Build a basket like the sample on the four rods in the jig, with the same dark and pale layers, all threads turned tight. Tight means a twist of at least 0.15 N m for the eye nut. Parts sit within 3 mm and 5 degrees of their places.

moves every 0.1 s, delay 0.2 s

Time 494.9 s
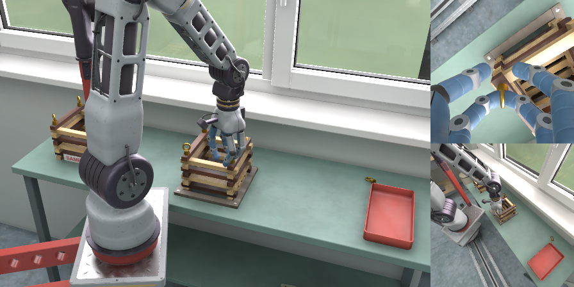C531 R507674527499600499450501586023t519480647i518519647m482505644r482495645e458544483

R502501510500563501500m500490494r500510494
R504501509500564501500m500489493r500513493
R505501508500564501500m500487493r500514493
R507501506501564500500
R508501505500564500500
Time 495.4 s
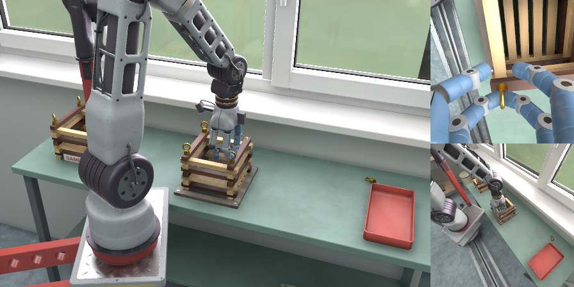C531 R507674532500600499554500584023t519480647i518519647m482505643r482494643e460545485

R509501503500564500500m500496500r500504500
R509501500500563501500m500494499r500506499
R509501498500563500500m500491498r500508498
R509502496500564501500m500488496r500509497
R508502494499564501500m500486494r500511495
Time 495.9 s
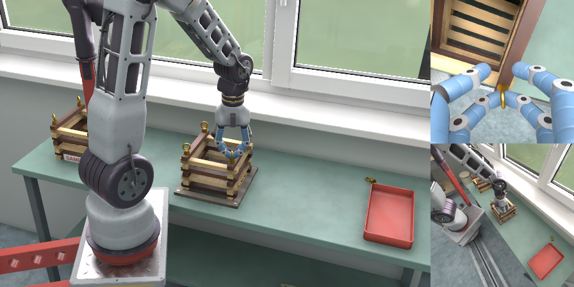C531 R512674534500600500599500489023t519480647i518519647m482506645r482496644e463545488

R507502492499564501500m500484492r500512494
R504502491499564501500
R502502490500564502500
R500502489500564502500
R498502490500564502500
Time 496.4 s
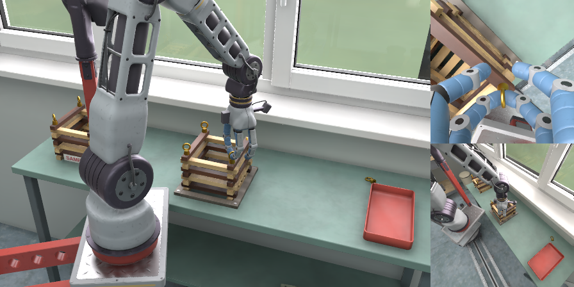C531 R516674531498600499534500406023t519480647i518519647m482506645r482496645e465546488

R495502490500564502500
R495502492501553502500
R496502496501529501500
R498502499500509500500m500496497r500502498
Rm500494495r500503496
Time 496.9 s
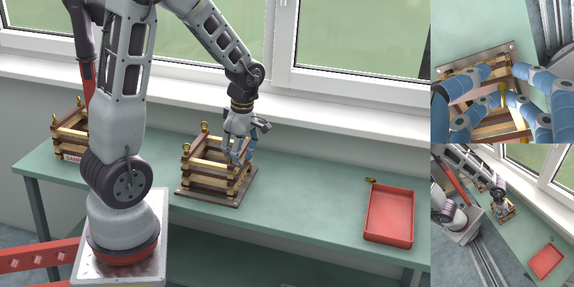C531 R515674526496600503434500425023t519480647i518519647m482505645r482496645e463545484

hold
Rt500502500i500498500m500505503r500494503
Rt500505500i500496500m500507503r500493503
R500500501500497500500t500504499i500493498m500502501r500498501
R502499504500477499500t500503500i500497500m500510502r500490502
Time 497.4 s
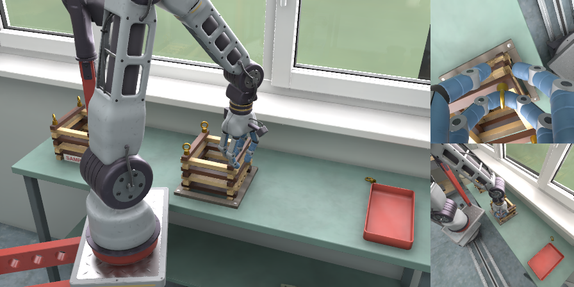C531 R514675525496600504428500431023t519480647i518519647m482505644r482494643e463545484

R503497507499454499500m500511502r500493501
R503493509499440498500
R502491510500437498500m500503501
R500490510500436498500
R498492510500436498500m500498500r500501500
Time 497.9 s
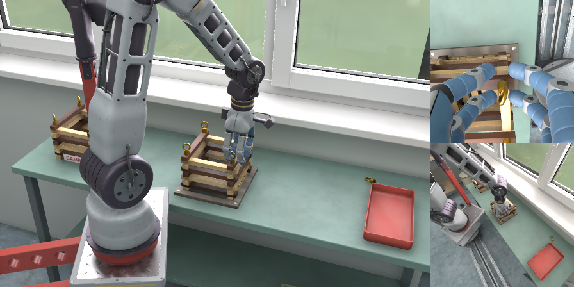C531 R515674528496600501472500404014t519485647i518515647m482516646r482485646e464545486

R495494509501437498500
R494497508502437498500
R492499506501437499500
R491500504501436499500
R490500502501436500500
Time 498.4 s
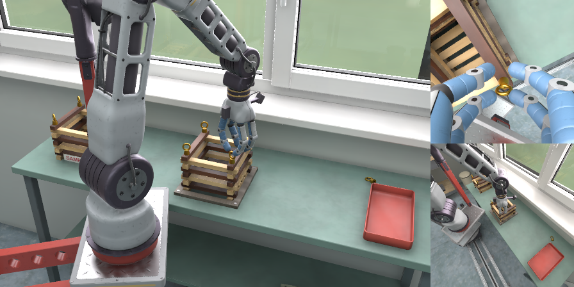C531 R514670532500600499574500432014t519485647i518515647m482516647r482485646e461545486

R490500500500437500500
R490500498500437500500
R491500496500436500500
R493500494500436500500
R494500492500437500500
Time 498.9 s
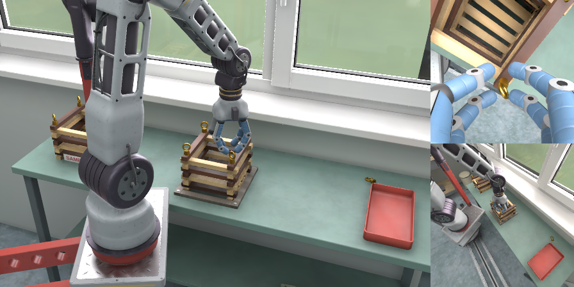C531 R509670533500600500593500536014t519485647i518515647m482515647r482485646e459544484

R496500491500437500500
R498500491500436500500
R500500491500437500500
R501500490500439501500
R504500491499439502500
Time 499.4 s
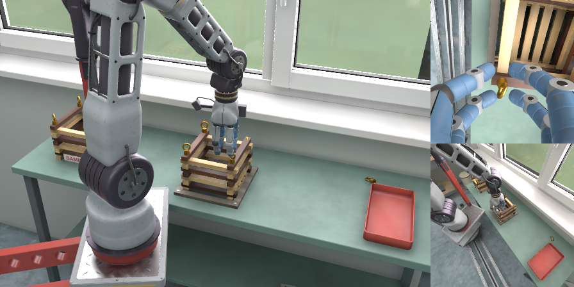C531 R507670530500600500509500600014t519485647i518515647m482515647r482485646e456544481

R506500493498437502500
R508499495497436502500
R508499495496436502500
R509502498495436501500
R509506500495436500500
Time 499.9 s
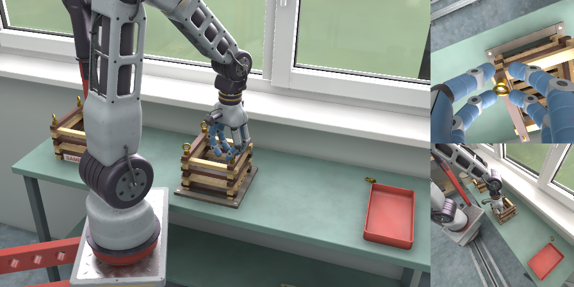C531 R509670525498600497416500554014t519485647i518515647m482515647r482485646e457544482

R509510502495437498500
R508512503496439498500
R505509503497457498500
R502504502499480499500
hold
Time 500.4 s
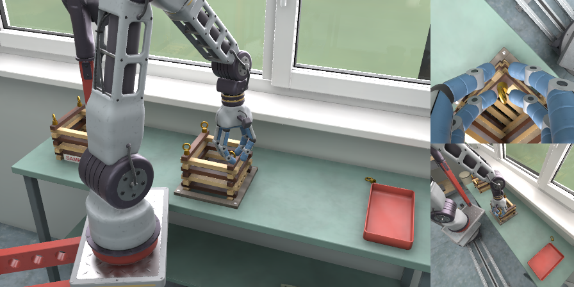C531 R513673525506599489414500449014t519485647i518515647m482515647r482485646e460545486

hold
hold
Rt500496500i500505500m500487496r500512497
hold
Rt500496500i500504500m500489497
Rm500494499r500507498
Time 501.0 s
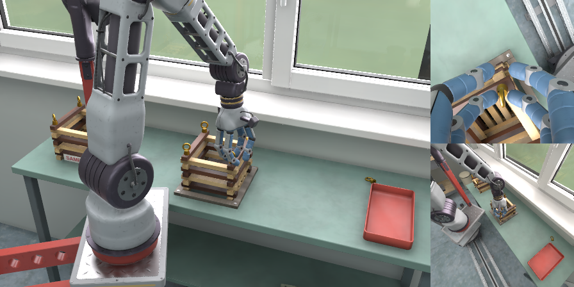C531 R514674526509599490424500435018t519483647i518517647m482510645r482490645e461545486

Rm500491497r500512495
Rm500488495r500515493
R500501500m500485493r500517492
Rm500484491r500517491
hold
hold
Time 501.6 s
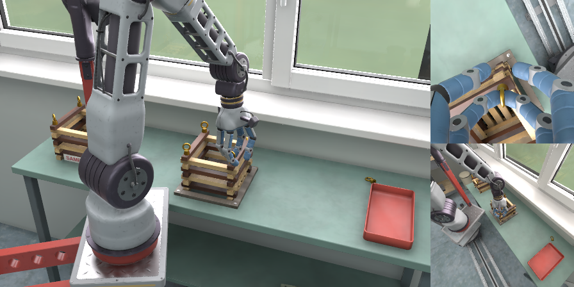C531 R514674526509599490424500435023t519480647i518519647m482505645r482492645e461545486

R497501498501524501500
R494502496503549502500
R491502497504563502500
R490502498504564501500
R490501500504564500500
R490502502504564500500m500496498r500510496
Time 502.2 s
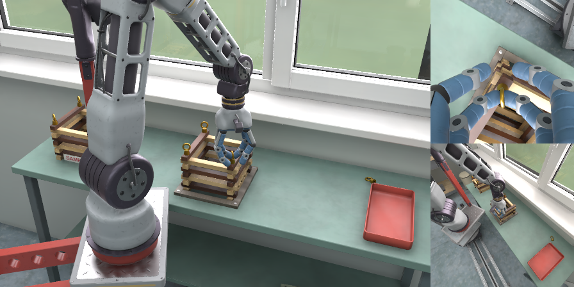C531 R512674525501600491400501494023t519480647i518519647m482505644r482492645e461545486

R491502505504564499500m500494496r500514493
R492502507504564498500m500492495r500517492
R494501508502563498500m500491494
R495501509501562499500m500489493r500517491
R498501510501562500500m500487493r500516491
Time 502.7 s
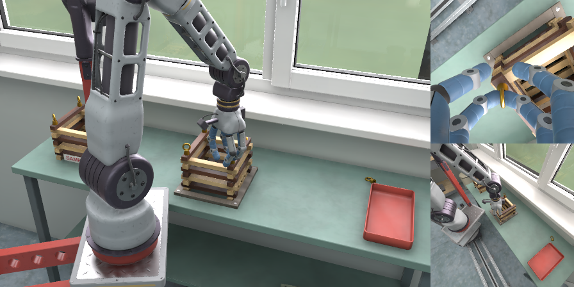C531 R507674527499600499450500587023t519480647i518519647m482505644r482493645e459544483

R500501511501562500500
R502501510500563501500
R504501510500563501500
R506501508500564501500m500496499r500503499
R507501507501564500500m500493498r500504498
